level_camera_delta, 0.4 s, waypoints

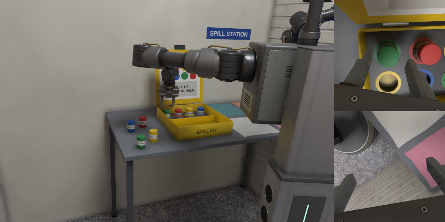R 608 239 1242, 0 100 0, 11 0 99, 110. L 21 444 1373, -3 97 25, 99 1 10, 52. Base. Camera 1340, 1 33 94, 100 -4 0

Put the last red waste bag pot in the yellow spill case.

R500500500500501500500 L480460470500500500502 B500500500
